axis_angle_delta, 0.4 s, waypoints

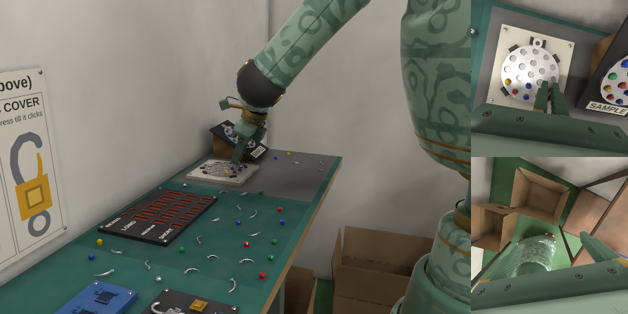R 479 -267 153, 0 0 -100, 0 -100 0, 110. L 459 401 34, 22 30 -93, 81 -58 0, 8. Base. Camera -585 639 392, 93 -21 -31, -22 -97 -1

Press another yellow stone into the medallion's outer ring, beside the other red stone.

right position: 0.0 0.0 0.0
left position: 0.1 0.1 -1.4; rotation: 0.27 -0.93 -0.23 0.1; gripper: 0.0
base: 0.0 0.0 0.0
